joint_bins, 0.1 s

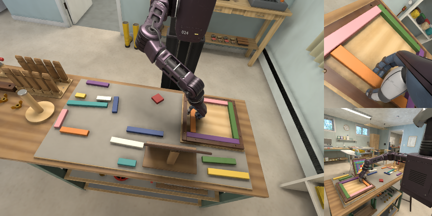R joints 89 10 -109 71 108 -53 -35, 514 58 44, 0 -27 -96, 1 96 -27, 32, tips 13 17 105, 20 62 105, 6 62 106, -9 34 55, -18 32 49. Torso joints 648. Base. Camera 957 -102 665, -59 1 -81, -11 99 9

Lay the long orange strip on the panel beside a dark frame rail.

128 130 128 130 128 128 128 102 128 128 128 128 128 128 128 128 128 128 128 128 128 128 128 128 128 128 128
